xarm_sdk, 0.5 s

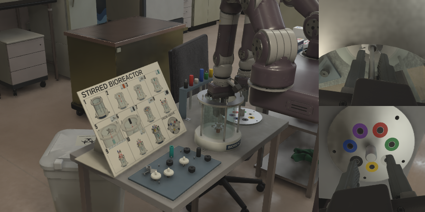R 389 -285 80, 0 0 -100, 30 -95 0, 45. L 348 -16 126, 0 0 -100, -47 -88 0, 23. Base. Camera -407 1241 782, 59 -70 -40, -76 -65 0
right.set_servo_cartesian([388.6, -284.9, 79.5, -179.9, 0.2, 17.7])
right.set_gripper_position(404)
left.set_servo_cartesian([347.9, -16.4, 126.5, -179.9, -0.2, -28.0])
left.set_gripper_position(204)
base.move(0.0, 0.0, 0.0)

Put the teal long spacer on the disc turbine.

right.set_servo_cartesian([388.6, -284.7, 79.6, -180.0, 0.2, 17.7])
left.set_servo_cartesian([349.2, -12.7, 201.3, -179.9, -0.2, -28.0])
